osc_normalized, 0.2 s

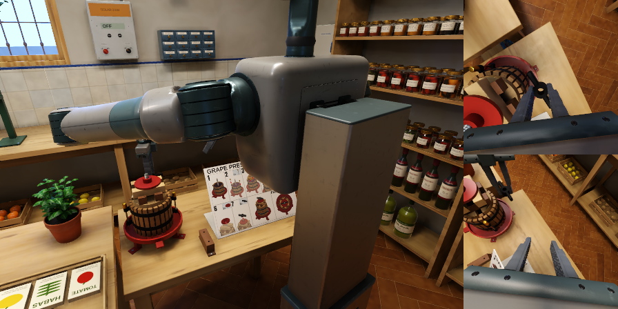R 602 -43 1070, 39 33 -86, 64 -76 0, 48. L 658 221 979, 0 -2 -100, 86 -50 1, 31. Base. Camera -385 484 1528, 76 -51 -40, -56 -83 -1

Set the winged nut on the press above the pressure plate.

[0.000, 0.000, 0.000, 0.000, 0.000, 0.000, 0.25, -0.149, 0.056, 0.259, -0.003, 0.003, -0.069, 0.67, 0.000, 0.000, 0.000]
